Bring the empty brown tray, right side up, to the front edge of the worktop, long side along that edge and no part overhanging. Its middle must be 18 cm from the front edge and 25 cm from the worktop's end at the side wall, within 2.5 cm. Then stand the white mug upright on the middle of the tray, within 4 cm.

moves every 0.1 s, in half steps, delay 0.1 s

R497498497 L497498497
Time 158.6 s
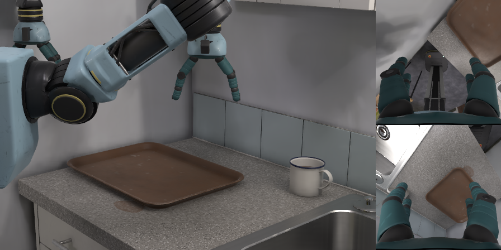C515 R508569583500600500400500508112t519434631i519566631m481566631r481434631e500516507 L403568628500600500600500492112t519566631i519434631m481434631r481566631e342508580

R497500497 L497496497
Re503494503 L497490497e503494500
Re504488502 L497482497e501484501
Re506478503 L496472498e501474501
Re507472502 L496464498e501466501
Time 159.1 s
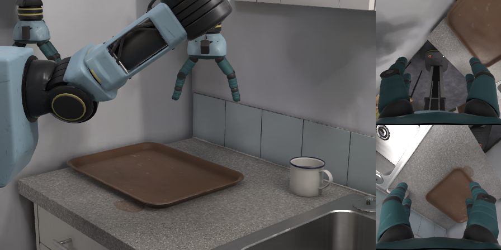C515 R508569583500600500400500508112t519434631i519566631m481566631r481434631e500514507 L403566627500600500600500492112t519566631i519434631m481434631r481566631e342506579

Re508466503 L496456498e503458503
Re508460503 L497450497e504452502
Re508458503 L497448497e504450502
Re508456506 L497448497e504450502
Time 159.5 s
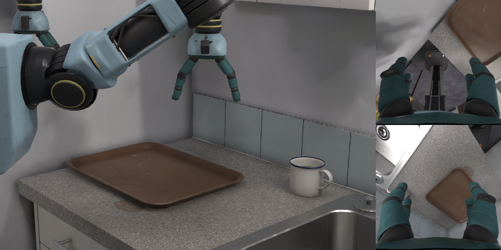C515 R508569583500600500400500508112t519434631i519566631m481566631r481434631e501508507 L403558628500600500600500492112t519566631i519434631m481434631r481566631e342498579

Re508458506 L497448497e501452501
Re508462506 L497452497e503456503
Re508468506 L497458497e503462503
R496496498 L497468497e504470502
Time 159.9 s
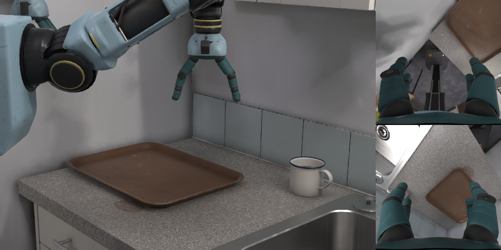C515 R508569583500600500400500508112t519434631i519566631m481566631r481434631e502502507 L403551627500600500600500492112t519566631i519434631m481434631r481566631e342490580

L497478497e503480500
hold
hold
hold
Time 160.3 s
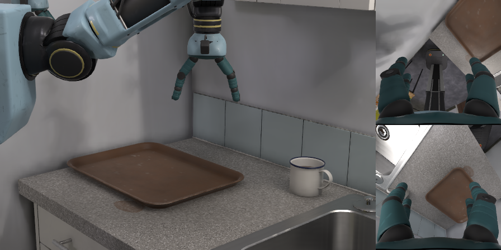C515 R507569583500600500400500508112t519434631i519566631m481566631r481434631e503500508 L403548627500600500600500492112t519566631i519434631m481434631r481566631e342488580

R483514505504494504500
R464534514508488512500
R441562527515480519500
R422582536519474526500
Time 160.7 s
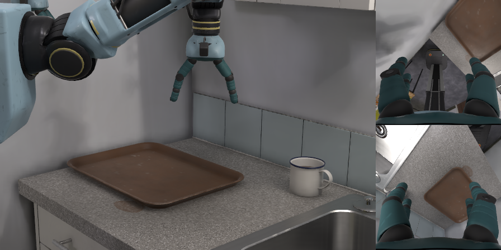C515 R503574585495600503400495503112t519434631i519566631m481566631r481434631e504502509 L403548627500600500600500492112t519566631i519434631m481434631r481566631e342488579

R409594543520472528500
R402600544521472529500
R399604544523472531500
R399604541521470529500 L496498498
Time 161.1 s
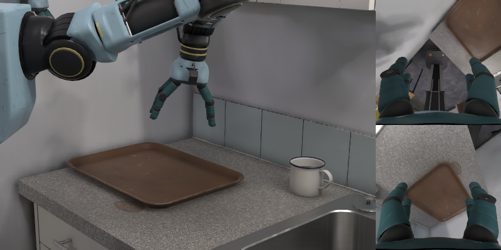C515 R491587592481598510402482488112t519434631i519566631m481566631r481434631e510513514 L403548627500600500600500492112t519566631i519434631m481434631r481566631e342488579

R402598536515466516500
R407592532508464500500
R411588527501462486500
R413586526497462476500
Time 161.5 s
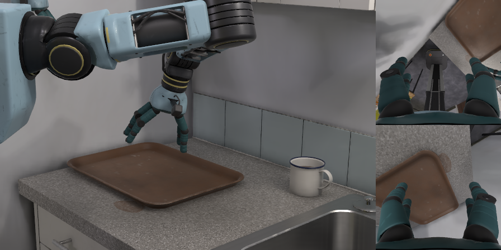C515 R476603598470595512408475469112t519434631i519566631m481566631r481434631e514532523 L403548628500600500600500492112t519566631i519434631m481434631r481566631e342488579

R410588526497464470500e468694578
R404588529496464466500e447676590
R401582526497464465500
R406574524496464466500
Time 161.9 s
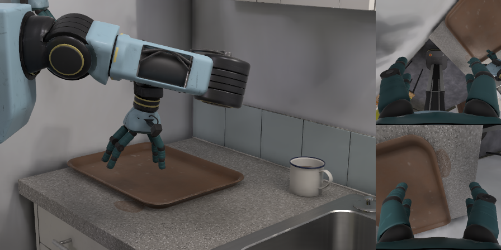C515 R462618602483598504414487451112t519434631i519566631m481566631r481434631e508561535 L403548628500600500600500492112t519566631i519434631m481434631r481566631e342488579

R420558519497468470500
R437542514497474476500
R459524508499484484500
hold
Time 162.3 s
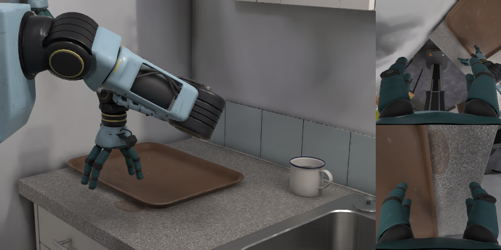C515 R450627605498600500423498437112t519434631i519566631m481566631r481434631e499572546 L402548628500600500600500492112t519566631i519434631m481434631r481566631e342488579

hold
hold
hold
hold
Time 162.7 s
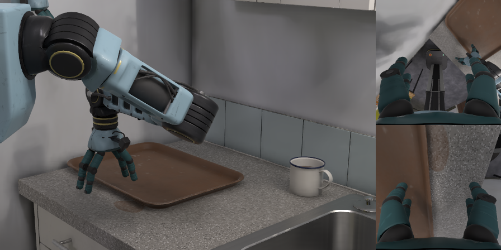C515 R449628605500600500424500435112t519434631i519566631m481566631r481434631e498573547 L403548627500600500600500492112t519566631i519434631m481434631r481566631e342488579

hold
hold
R497498497
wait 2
R491512490
R482522484
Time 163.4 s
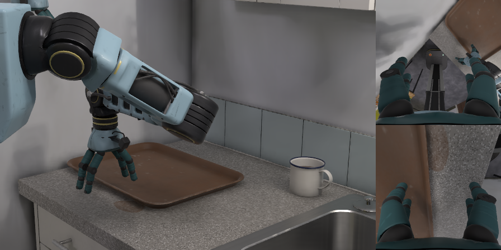C515 R448628605500600500424500435112t519434631i519566631m481566631r481434631e498573547 L403548628500600500600500492112t519566631i519434631m481434631r481566631e342488579

R473530471
R466530458
R459520437
R454512417
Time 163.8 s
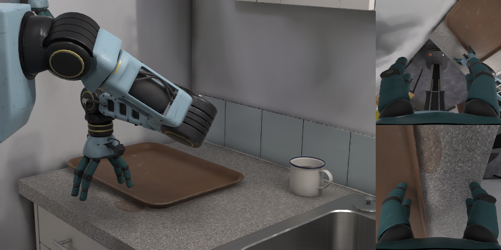C515 R444633599500600500424500435112t519434631i519566631m481566631r481434631e497575545 L403548628500600500600500492112t519566631i519434631m481434631r481566631e342488579

R450504405
R448502399
R449502400
R451500409t500502501r500502501
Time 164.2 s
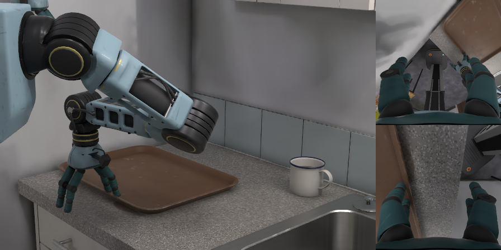C515 R436634585501600501424501435112t519433630i519566631m481566631r481432630e498577540 L403548627500600500600500492112t519566631i519434631m481434631r481566631e342488579

R462500426
R471500445r500503501
R482500465t500503501
Rr500503501
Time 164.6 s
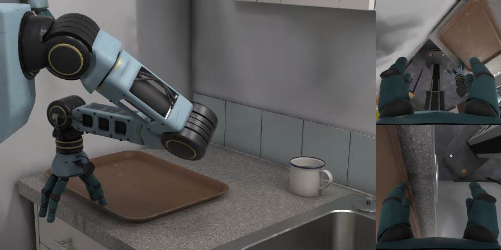C515 R432634575501600501424501435112t518434631i519566631m481566631r481434631e498578537 L403548628500600500600500492112t519566631i519434631m481434631r481566631e342488580

hold
hold
hold
R508480500499496499500
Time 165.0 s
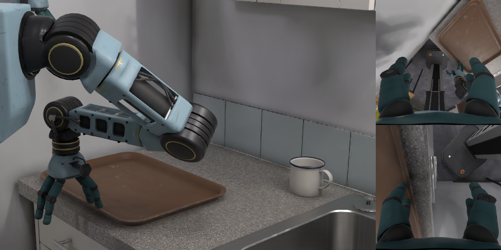C515 R431634574500600500424501435112t518434631i519566631m481566631r481434631e497578537 L403548628500600500600500492112t519566631i519434631m481434631r481566631e342488580

R522458504499492496500
R555442515499488493500t501500500r500501500
R585436525499484490500t500499500r500499500
R611440531499482490500
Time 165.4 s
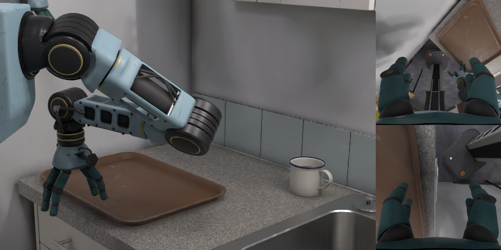C515 R438626576503600500428502431112t519435631i519566631m481566631r481435631e502572537 L402548628500600500600500492112t519566631i519434631m481434631r481566631e342488579

R623442536499482490500
R629444536498482489500
R630446538498482489500
R632450537499482487500
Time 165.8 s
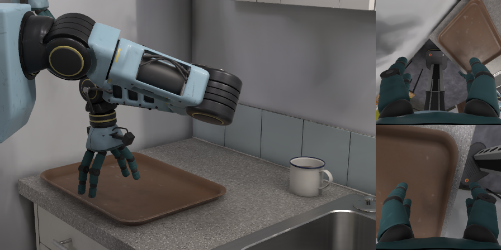C515 R459618582508600500435505424112t519434632i519566631m481566631r481434631e511556532 L403548628500600500600500492112t519566631i519434631m481434631r481566631e342488579

R633454538499482487500
R634458537499482487500
R636462538499480487500t500505500i500495500m500495500r500505500
R636468538500480489500
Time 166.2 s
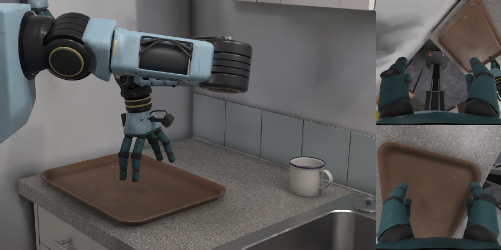C515 R480611589515599500444508418112t519435632i519565631m481565631r481435631e514542526 L403548628500600500600500492112t519566631i519434631m481434631r481566631e342488579

R639474538500480489500i500495500m500495500
R639480538499482487500t500503500i500496500m500496500r500504500
R639486538499482487500t500504500i500496500m500496500r500504500
R639492538499482487500t500502500i500496501m500496501r500504501
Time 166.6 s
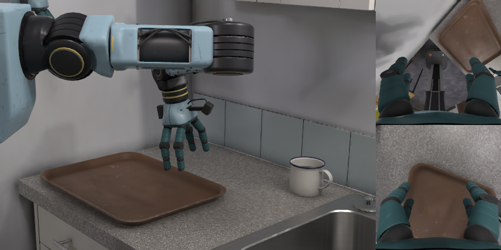C515 R503608595520598501454510412101t519441632i519559631m481559631r481441632e514536524 L403548628500600500600500492112t519566631i519434631m481434631r481566631e342488579

R639496538499482487500t500513502i500478503m500478503r500521503
R640500537499482487500t500504500i500492501m500492501r500507501
R640502537499482487500t500514501i500479501m500479501r500521501
R639504538499480487500t500494498i500510497m500510497r500491497
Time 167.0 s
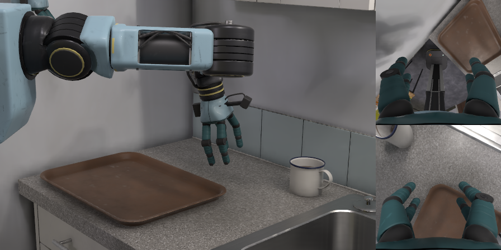C515 R525608602525597502463512408079t519450633i519545633m481545633r481454634e514539525 L403548628500600500600500492112t519566631i519434631m481434631r481566631e342488579

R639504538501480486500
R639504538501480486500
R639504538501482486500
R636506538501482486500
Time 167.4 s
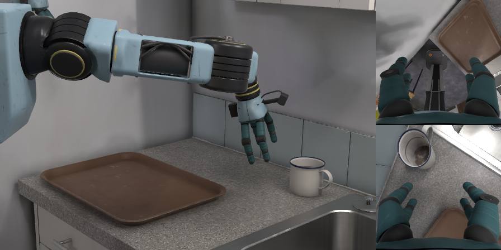C515 R551608609530595506476513404096t519443631i519556631m481556631r481444631e513547532 L403548628500600500600500492112t519566631i519434631m481434631r481566631e342488579

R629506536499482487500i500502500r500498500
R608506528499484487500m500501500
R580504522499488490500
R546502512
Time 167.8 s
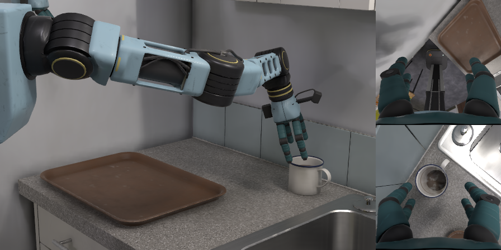C515 R568609614533594508483514402098t519443631i519557631m481557631r481443631e509553544 L403548628500600500600500492112t519566631i519434631m481434631r481566631e342487579

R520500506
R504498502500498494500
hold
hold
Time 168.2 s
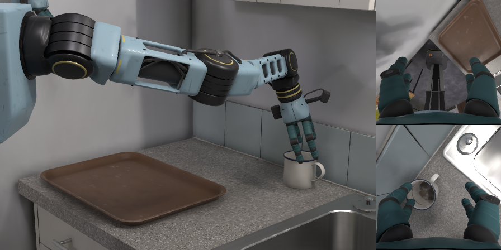C515 R571609615536593508485514402098t519443631i519557631m481557631r481443631e507553547 L403548628500600500600500492112t519566631i519434631m481434631r481566631e342487579

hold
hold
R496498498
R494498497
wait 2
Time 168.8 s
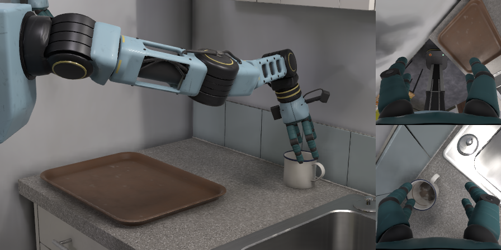C515 R571609615536593508486514402098t519443631i519557631m481557631r481443631e508553547 L403548628500600500600500492112t519566631i519434631m481434631r481566631e342488579

hold
R494496511500496492500t500495500i500505500m500505500r500495500
R492496527501492483500
R490494548501488472500t500496500
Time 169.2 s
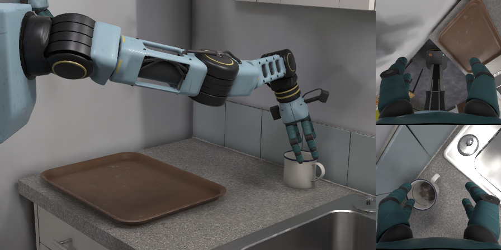C515 R571609617539592509488515402105t519439631i519561631m481560631r481439631e507553547 L403548628500600500600500492112t519566631i519434631m481434631r481566631e342488579

R487496563500484465500i500501500r500499500
R487500566500482462500
R488510558499484466500
R491530538500488476500
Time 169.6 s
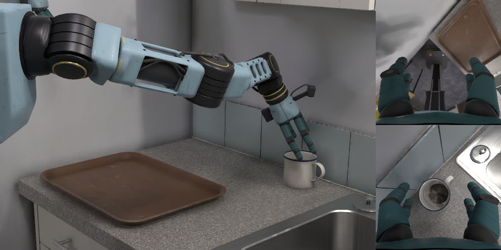C515 R570609627554583512499515401108t519438631i519562631m481562631r481438631e505556551 L403548628500600500600500492112t519566631i519434631m481434631r481566631e342488579

R495550518
R497564506
R497570500
R497566497
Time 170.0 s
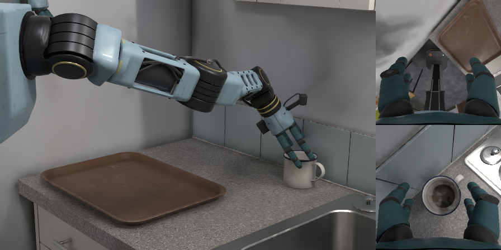C515 R570618630559580514502515401108t519438631i519562631m481562631r481438631e501559555 L403548628500600500600500492112t519566631i519434631m481434631r481566631e342487579

R496558498
R494538497
hold
hold
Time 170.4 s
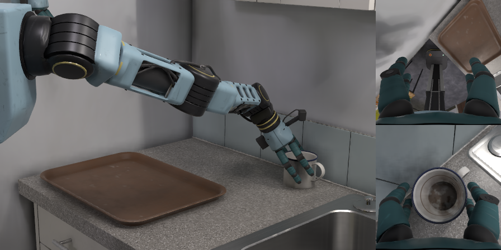C515 R569626630559580514503515401108t519438631i519562631m481562631r481438631e498562558 L403548628500600500600500492112t519566631i519434631m481434631r481566631e342487579

Rt500505500i500494500m500494500r500505500
hold
Rt500505500m500494500r500505500
Rt500505500i500495500m500494500r500505500
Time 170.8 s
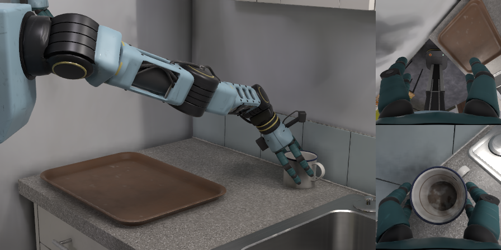C515 R570626630559580514503515401096t519444631i519556631m481556631r481443631e498562559 L403548628500600500600500492112t519566631i519434631m481434631r481566631e342487579

Rt500505500i500495500m500494500r500505500
Rt500505500i500495500m500494500r500505500
Rt500505500i500495500m500494500r500505500
Rt500505500i500495500m500494500r500505500
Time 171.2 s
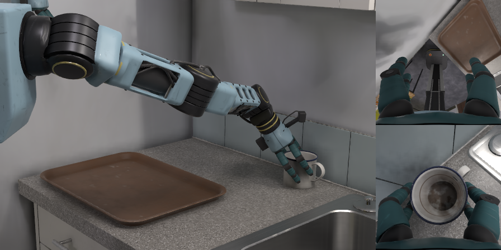C515 R569626630559580514503515401086t519449631i519551631m481550631r481448631e498562559 L403548628500600500600500492112t519566631i519434631m481434631r481566631e342488579

Rt500501500i500495500m500494500r500505500
Ri500495500m500499500r500505500
Ri500495500r500505500
Ri500495500r500505500
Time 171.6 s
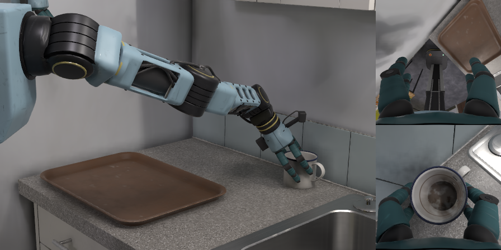C515 R570626630559580514503515401081t519449631i519546631m481549631r481456631e498562559 L403548628500600500600500492112t519566631i519434631m481434631r481566631e342487579

Ri500499500r500505500
Rr500505500
Rr500505500
Rr500505500
Rt500503501i500496501m500495501r500503500
Rt500508501i500488501m500488501r500509500
Rt500512500i500481499m500481500r500516498
Rt500513500i500480499m500480500r500518498
R497498497
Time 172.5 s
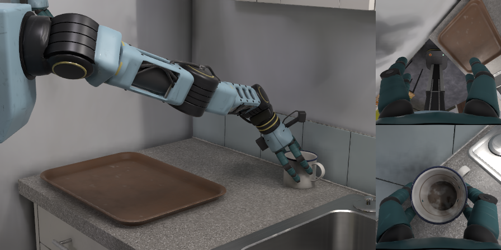C515 R569626630559580514503515401077t519452631i519545631m481547631r481460631e498562559 L403548628500600500600500492112t519566631i519434631m481434631r481566631e342487579

Rt500510501m500480500
hold
hold
hold
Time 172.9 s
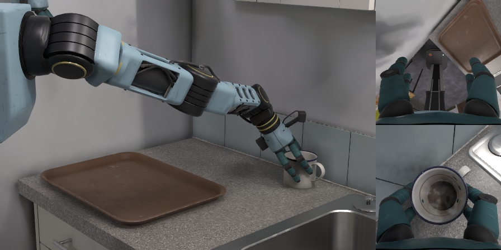C515 R569626630559580514503515401077t519452631i519545631m481547631r481461631e498562559 L403548628500600500600500492112t519566631i519434631m481434631r481566631e342488579

R493474495501498499500
R485450495501496499500
R455430492501492499500
R420424490501490501500
R385442484501488501500
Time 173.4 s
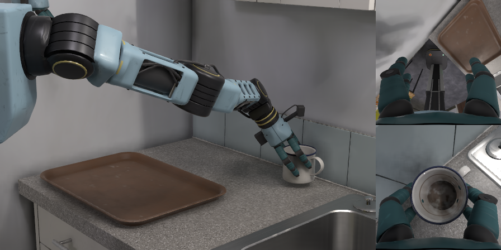C515 R564618629559579516506516401077t519452631i519545631m481547631r481461631e504559550 L403548628500600500600500492112t519566631i519434631m481434631r481566631e342487579

R362466483500488500500
R351488483499490501500
R346500484499490501500
R346502484499490501500
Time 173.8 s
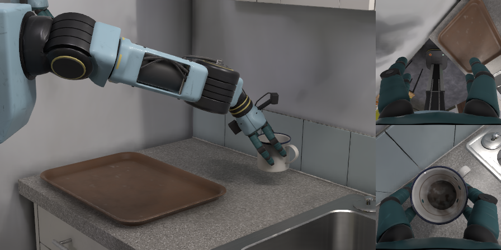C515 R545614627558579520512516402077t519452631i519545631m481547631r481461631e509557540 L402548627500600500600500492112t519566631i519434631m481434631r481566631e342488579

R348504482499490501500
R347502481499488501500
R345502482500488503500
R346502484499490501500
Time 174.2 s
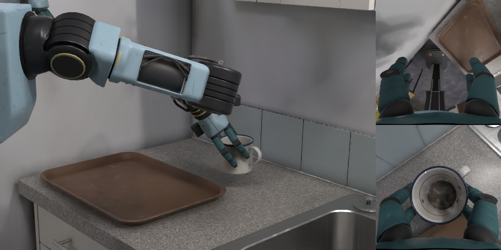C515 R522615625557579523518516403077t519452631i519545631m481547631r481461631e509558539 L403548628500600500600500492112t519566631i519434631m481434631r481566631e342488579

R346502484499490501500
R346502484499490501500
R346500484500490500500
R345502485500490500500e465532551
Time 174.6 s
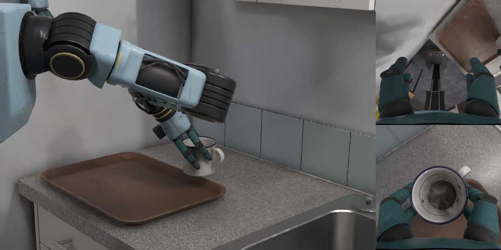C515 R495616623555580526524516404077t519452631i519545631m481547631r481461631e505564543 L403548628500600500600500492112t519566631i519434631m481434631r481566631e342488579

R345502485500490500500e462520565
R348506485500490500500e460508575
R356514486500490500500e456504576
R386530488500490500500e459500565
